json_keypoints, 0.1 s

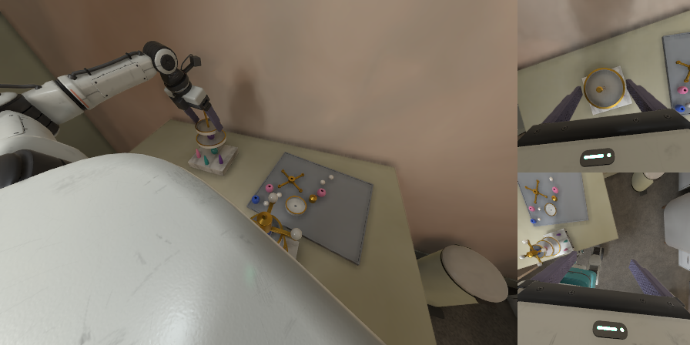R 326 -181 474, 0 0 -100, 0 -100 0, 128. L 400 606 186, 36 10 -93, 27 -96 0, 107. Base. Head 45 49. Camera 126 55 562, 47 46 -75, 70 -71 0
{"right": {"points": [325.6, -181.3, 593.7, 325.6, -107.2, 473.8, 325.6, -255.2, 473.7]}, "left": {"points": [357.6, 593.7, 297.6, 417.5, 544.8, 186.0, 383.4, 667.1, 186.3]}, "base": [0.0, 0.0, 0.000], "head": [0.779, 0.851]}

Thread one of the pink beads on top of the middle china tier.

{"right": {"points": [325.3, -181.4, 593.8, 325.3, -107.4, 473.9, 325.3, -255.4, 473.8]}, "left": {"points": [343.9, 586.1, 322.5, 404.0, 537.1, 211.0, 370.0, 659.4, 211.3]}, "base": [0.1, 0.0, 0.000]}
